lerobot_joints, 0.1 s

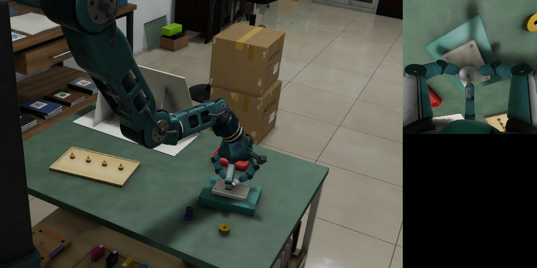R joints -14 23 62 -27 -54 -136, 559 78 59, 0 0 -100, -94 35 0, 41, tips 0 -31 136, 24 14 136, -24 14 136. Torso joints 831. Base. Camera -297 -812 871, 56 68 -47, 80 -60 7
{"j1.pos": -14.1, "j2.pos": 23.3, "j3.pos": 62.1, "j4.pos": -26.9, "j5.pos": -54.0, "j6.pos": -135.7, "grip.pos": 28, "thumb_x.pos": 0.0, "thumb_y.pos": -30.8, "thumb_z.pos": 136.2, "index_x.pos": 23.9, "index_y.pos": 13.8, "index_z.pos": 136.2, "middle_x.pos": -24.0, "middle_y.pos": 13.9, "middle_z.pos": 136.3, "t1.pos": 830.6, "forward.pos": 0.0, "left.pos": 0.0, "turn_left.pos": 0.0}

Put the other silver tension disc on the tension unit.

{"j1.pos": -14.1, "j2.pos": 22.8, "j3.pos": 65.6, "j4.pos": -26.0, "j5.pos": -56.6, "j6.pos": -137.3, "grip.pos": 29, "thumb_x.pos": 0.0, "thumb_y.pos": -30.4, "thumb_z.pos": 136.2, "index_x.pos": 25.8, "index_y.pos": 14.8, "index_z.pos": 136.2, "middle_x.pos": -25.8, "middle_y.pos": 14.9, "middle_z.pos": 136.3, "t1.pos": 830.7, "forward.pos": 0.0, "left.pos": 0.0, "turn_left.pos": 0.0}
